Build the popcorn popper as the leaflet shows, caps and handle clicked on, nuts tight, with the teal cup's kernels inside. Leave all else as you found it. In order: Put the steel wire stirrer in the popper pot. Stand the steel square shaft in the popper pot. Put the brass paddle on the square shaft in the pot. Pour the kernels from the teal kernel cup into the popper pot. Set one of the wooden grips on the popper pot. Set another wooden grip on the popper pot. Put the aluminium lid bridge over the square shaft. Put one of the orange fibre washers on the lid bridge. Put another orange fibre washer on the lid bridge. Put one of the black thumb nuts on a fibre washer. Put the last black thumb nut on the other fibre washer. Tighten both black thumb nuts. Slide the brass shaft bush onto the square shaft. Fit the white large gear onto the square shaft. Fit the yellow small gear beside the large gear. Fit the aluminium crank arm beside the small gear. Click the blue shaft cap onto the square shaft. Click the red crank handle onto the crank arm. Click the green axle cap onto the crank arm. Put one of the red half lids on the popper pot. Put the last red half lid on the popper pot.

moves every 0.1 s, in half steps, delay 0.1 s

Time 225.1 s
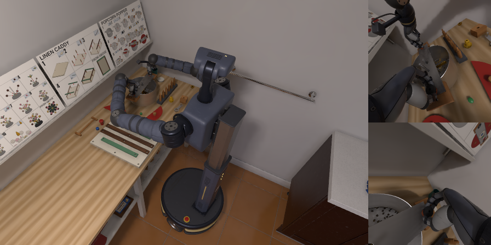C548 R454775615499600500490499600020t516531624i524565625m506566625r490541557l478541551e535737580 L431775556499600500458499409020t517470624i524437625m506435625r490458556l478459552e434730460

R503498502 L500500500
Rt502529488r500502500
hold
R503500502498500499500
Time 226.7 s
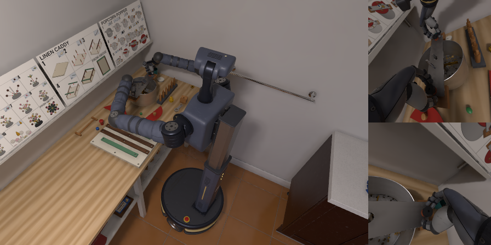C548 R454775616500600501429500571037t515520624i524572625m506572625r490540562l479540556e552736586 L431775556500600500526500404036t515479624i524427625m506427626r490459562l478460557e430730453

R500498500499410502500r500500502 L500500500500410500500
R502498501499410502500r500500502l500500501 L501500503500410500500r500500502
R500500500499412502500t500502500i499498500m500498500r500500502l501499502 L501500503500412500500t500498500i500502500m500503500r500501502l501501501
R498500499499416502500t500505500i499496500m500495500 L500500500499416502500t500496500i500505500m500506500e540494565
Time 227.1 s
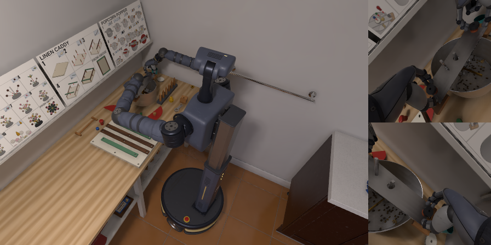C548 R455775616500600500401500512036t515521624i524572625m506572625r490540565l478540558e551735586 L431775556500600501580500440036t515479624i524427625m506427626r490459564l478460559e436731463

R499500502499420502500 L500502500497420501500
R500498500500426500500t500504500i500496500m500495500 L501502498498424499500t499497500i500505500m500506499r500500501e547488564
R499498497500450500500t500504500i500496500m500495500 L501500498498448499500t499497500i500505500m500506499
R499498497500478500500t500504500i500501500m500501500 L501498498t500497500i500505500m500501500
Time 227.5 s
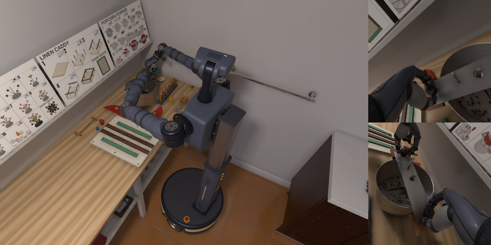C548 R454775616500600500409500458026t515526624i523567625m506567625r490540566l479539560e537731582 L431775557500600501600500491026t515475624i524433625m506434625r490460566l479461559e444729474

Rt500503499i500499500m500499499 Lt500501500i500505500m500499500
R503500499500502500500t501514496i499493498m500493497r500501498l500501498 Lt501497499i499502499m500503499
R500500500500526500500t502524491i499487496m500486495r500500497l500500497 L501500498500524500500t501485496i498507497m500509497r500499498l500499498
R500500500501556498500t503528489i498486496m500485494r500500497l501500497 L501500498500556500500t502475493i498512496m499513495r500500497l501500497e462500455
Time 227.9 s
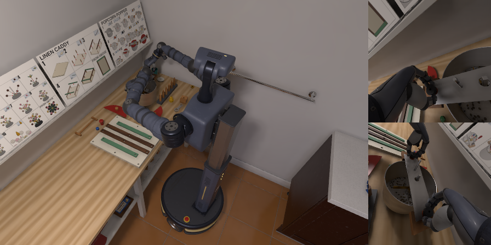C548 R454775616500600499411500454023t516528624i523567625m506566625r490540566l479539559e536730582 L431775556500600500600500495025t515475624i524435626m506434625r490460566l479461559e445729475

R502498497503572499500t502523492i499489497m499488496r500500497l501500497 L504500498500572500500t502476492i498513496r500500497l501500497
R502498497502578501500t502519494i499490498m499490497r500500497e572510521 L503500499500580500500t502479493i499512496m500510496r500500497l501500497
R501500498499584502500t503522493i498489497m499488496r500500497l500500498e551508513 L501500498500584500500t501478493i498513496m500511496r500500497
R501500498500588500500t504526490i498487496m500486494r500500497l500500498e524526499 L501500498501588498500t501481494i498512496m500510496r500500497l500500498
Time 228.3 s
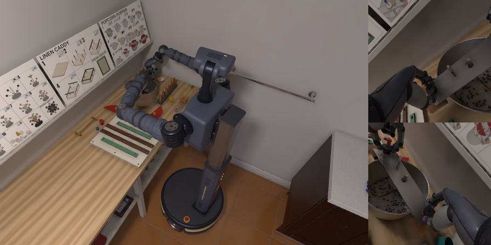C548 R454775616500600500400500508021t515530624i524566625m506565625r490540561l479539555e553735587 L431775556499600499582500443021t515472624i524436625m506436625r490460562l479461555e434729461

R500500500500590500500t504528489i498486495m500485493l500500498e497538489 L501500498501590498500t501479493i498513496m499511495r500500497l500500498
R500500500500594500500r500501497l500501498 L501500498501592498500t502475491i498515495m499513494l500499498
R500500500500592500500 L501500498501590498500t502472490i498516495m500514494r500499498l500499498
R500500500501588498500l500501499 L501500498500586500500
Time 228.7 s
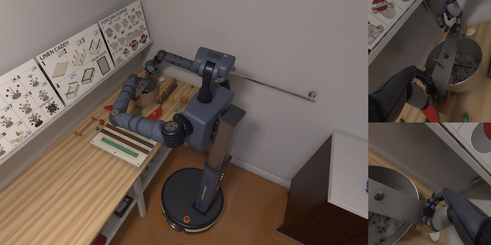C548 R454775616499600500427500568020t515530624i524565625m506565625r490541558l479540552e550740584 L431775556500600500529500404020t515472624i524436625m505436625r491460559l479460553e430730452

R500500500501586498500m499486494r499501499l500501499 L501500498500584500500r499499498l500499499
R500500500501586498500 L501500498501584498500e512502526
R500498500501586498500 L501500498501584498500
R502498501501570498500t505528489r500502499l500501499 L500500500500570500500r500498499l500499499
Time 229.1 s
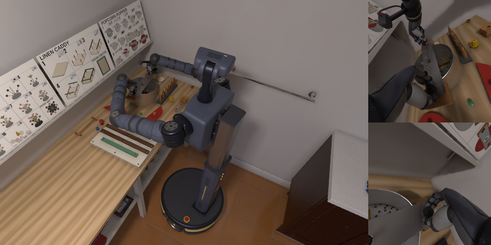C548 R454775616499600500473500596020t515529624i524565625m506565625r490541557l478541551e541741581 L431775556500600500475500403020t515471624i524436625m507436625r490459557l479459551e431731455

R502498501499536497500 L501500498500538500500
R502498501499512497500 Lt502475491i497514495m499513495
Lt502481494i498511496m499510496
Lt502478493i498512496m499511495
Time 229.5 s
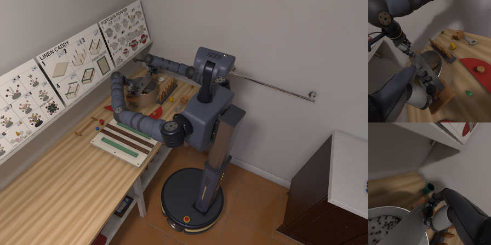C548 R454775616500600500505500600020t515529624i524565625m506564625r490543556l478542551e532740577 L431775556500600501446501416021t514472624i524436625m506436625r490457556l478458551e435731461

R502498501500498500500t502517495i499492498m500492497 L500500500499498502500t501488497i499507498m500507498
R502498501500494500500t500502500i500499500m500499500 L500500500499494502500t500499500i500501500m500501500
R502500501500492500500t500499500i500501500m500501500 L501500498500492500500t500501500i500499500m500499500
R501500498500490500500t500498500i500503500m500503500 L499500497500490500500t500502500i500497500m500497500
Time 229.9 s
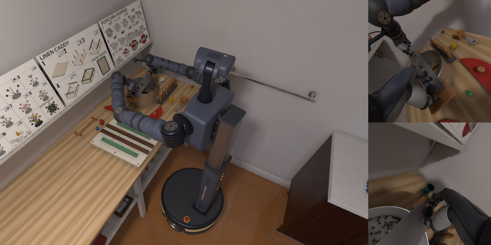C548 R454775616500600500502500600023t516527625i524566625m506565625r490543556l478542551e533740577 L431775556500600500448500414023t514473624i524435626m506435626r490457556l478458551e434731461

R501500498500476500500t499498500i500504500m500504500 L500500500500476500500t500503500i500496500m500497500e488498481
R500500500500448500500t499494500i500506500m500506500r500499502l500499501e546500524 L500500500500450500500t501506500i500493500m500494500r500501502l500501501
R501500498500428500500t499495500i500504500m500505500r500498504l500499503 L501500498500428500500t501504500i500495500r500500504l500502504
R503498499500420500500r500497505l501498506 L503498499500420500500r500501503l501502506e483494466
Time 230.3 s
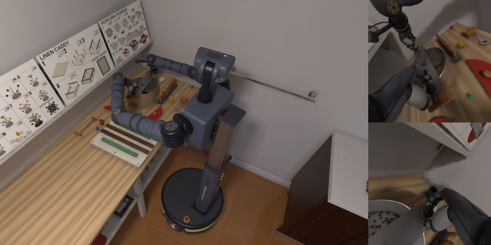C548 R454775616500600500475500597033t515523625i524571625m506570625r490542557l478541551e542741581 L430775556500600499473499404034t514478624i524429626m506430626r490458557l478459551e431730454

R503498499500418500500i499500500r500499506l501499504 L502498501500418500500r500502507l500500504e495508485
R500500500499416502500 L502500501500416500500l500500502
R500502500499412502500r500500504l500500502e540490515 L501500503502412501500r500501505l500500502
R500500500499408502500r500500502 L501498503502408501500
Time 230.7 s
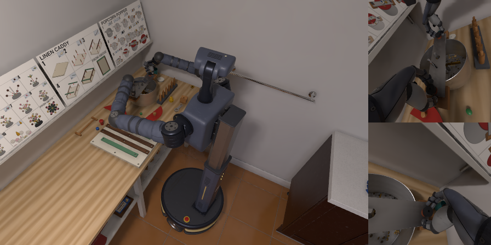C548 R454775616501600501430500571036t515521624i524572625m506572625r490541563l479540556e550740584 L431775556500600499525499403036t515479624i524428626m506428626r490460564l478460556e430730453

R502498501499406502500r500500502l500500502 L500498500500406500500l500500502
R502498501499408502500 L500500500500408500500
R499498502499412502500t500505500i500496500m500495500l501499502 L499500502500410500500t500495500i499506500m500506500l501501502
R497498501499418502500 L499500502498416499500l501501501
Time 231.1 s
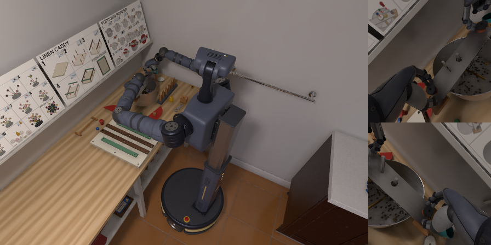C548 R455775616500600501401500511036t515521624i523572625m506572625r490541566l478540558e551738585 L431775556500600501580500440036t515479624i524428626m506428626r490460566l478460559e435730461

R497500501500422500500t500505500i500496500m500495500 L500500500497422501500i500506500m500506500e549492565
R501500498500438500500t500505500i500496500m500495500 L501502498497438501500t500496500i500506500m500506500e540482553
R500498496500466500500t500504500i500496500m501500500 L501500498497468501500t500501500i500506500m500506500
R501498498t500499500i500496500 L502500497498490499500i500506500m500501499
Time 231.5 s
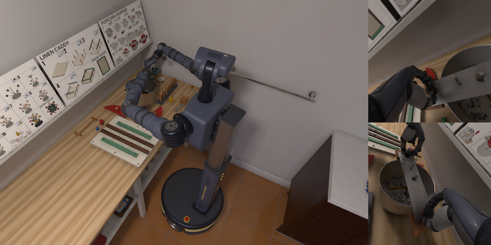C548 R454775616500600500409500458025t515527625i523567625m506567625r490541566l479539560e537733582 L430775557500600501600500491025t515474624i524435626m506434626r490460566l479461560e444729474

Rt500505499i500499500m500497499 Lt502489497i499505498m500506497r500500499l500500499
R502500501500516500500t501517495i499494498m499491497r500500498l500500498 L504500498500514500500t503476493i498509496m499511495r500500497l500500498
R502500501500544500500t502524492i499490497m499488496r500500497 L503500499500544500500t504468489i497515494m499516493l501500497
R503498499500566500500r500500497l501500497 L501500498498566499500t502477493i498512496m499513495r500500497
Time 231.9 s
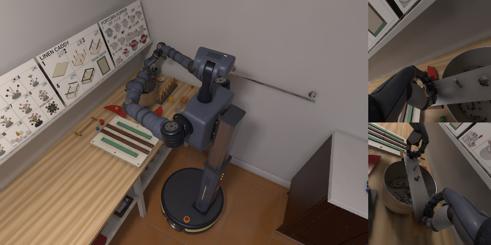C548 R454775616500600500408500461022t515529624i524565625m506566625r490541565l479539558e540734583 L431775557500600500599500488021t515473624i524437625m506436625r490460564l479461558e442729471

R501498498500578500500t502524492i498489497m500488496r500500497e573520522 L501500498498578499500t500480494i499511496m500511495r500500497l501499497
R498500499500584500500t503526490i498487496m500486494r500500497l501501497e556520511 L501500498500584500500t499477493i498513496m500512495r500500497e457496436
R501500498502588501500t503529488i498486495m499484493r500500497e528540496 L501500498501588498500t500474491i498514495m500513494r500500497l500500498
R500498500500592500500r500500497l500500498e506542487 L499500497501592498500t500471489i497515494m500515493r500500497l500500498
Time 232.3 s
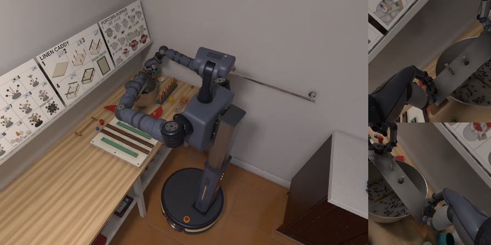C548 R454775616500600500402500518020t515530624i524564625m507566625r490540561l479540555e552741585 L431775556499600499576500435020t516472624i524437625m506436625r490460561l479460555e433729459

R500498500500596500500r500500497l500500498 L499500497501594498500l500500498
R501498503501594498500l500500498 L499500497500592500500r500499498l500499498
R501498503501590498500 L498500496500588500500t499472489
R501498503500586500500t503527490i498487496m500485494r499501498l500501499 L498500496501586498500
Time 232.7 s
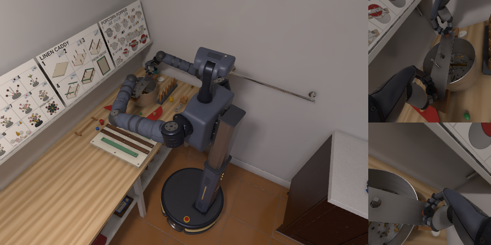C548 R454775615500600500435500576020t515530624i524564625m505566625r490540558l479540552e547745582 L431775556499600499519499402020t517472624i523437625m506436625r491460558l479460552e430730453

R502498501500584500500t502520493i498491497m500489496l500501499 L497500498501584498500r499499499l500499499
R502498501501584498500r500501499 L497500498501584498500e519500538
R501498503501576498500t501524492i498490497m500488496r500502499l500501499 L497500498500578500500
R502498501501546498500t501521493i498491497m500490496 L498498499500548500500t498473490m499516493r500498499
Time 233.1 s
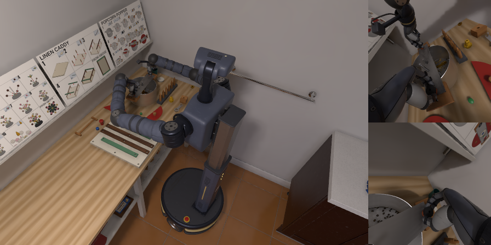C548 R454775615500600500491500600021t516529624i524564625m506565625r490541557l479541551e533744576 L431775556500600500458500409020t516471624i523437625m506436625r490459557l478459551e434730460

R502498501t501523492m500490496
Rt502526490i499490497m500488495
R502498501500500500500t503529489i499488496m499487494
Rt503530488m499486494
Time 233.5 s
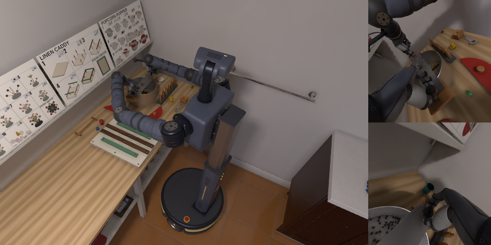C548 R454775615500600500505500600021t515529624i524564625m507565625r490543556l478542551e531743575 L431775556500600500446500416020t515472624i523437625m506436625r490457556l478459551e435730462

hold
Rt502523492i498491497m500489496 Lt499479493i499511496m500513495
R500498500502494501500t501508498i499497499m500496499 L499498497500496500500t499493498i500504499m500504498
R500498500500490500500t500499500i500501500m500501500 L499498497500492500500t500501500i500499500m500499500
